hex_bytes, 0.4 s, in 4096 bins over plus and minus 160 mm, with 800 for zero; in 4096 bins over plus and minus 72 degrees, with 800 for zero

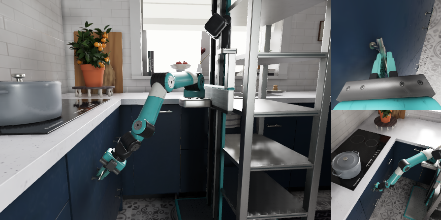R -268 399 755, -68 74 -5, 73 68 5, 9. Camera 1066, 0 16 99, 100 0 0

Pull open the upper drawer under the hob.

7FCAA8591800800800FFF
